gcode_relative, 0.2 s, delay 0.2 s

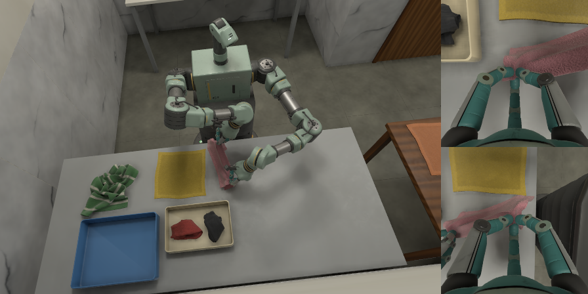R 331 -45 949, 0 -47 -88, -86 45 -24, 4, tips 0 -11 147, 8 5 147, -9 3 147. L 512 -3 883, -1 -47 -88, -87 -43 24, 4, tips 0 10 147, 9 -4 147, -9 -4 147. Base. Camera 955 -42 2029, -48 0 -88, 9 99 -5

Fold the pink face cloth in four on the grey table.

T1 G91 G1 X4.3 Y9.4 Z-8.3 A-4.5 B0.2 C0.0 S32.2
T2 G91 G1 X3.7 Y10.5 Z-8.7 A-2.5 B0.4 C-0.1 S33.8
